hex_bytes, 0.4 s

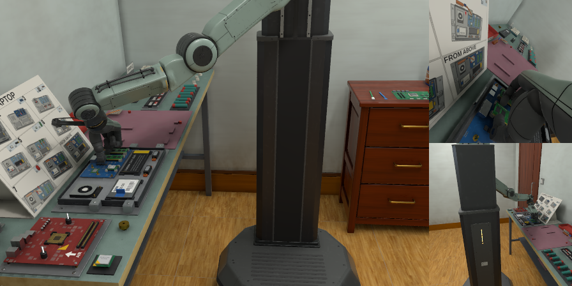R -363 598 1224, 4 100 2, 9 -3 100, 10, tips 22 35 129, 23 76 131, 8 53 78, -13 50 69. Base. Camera 618, -1 41 91, 100 4 0

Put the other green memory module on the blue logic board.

8037FF814800800800E5D8047CC80B7FC837812800800800800800800800800800
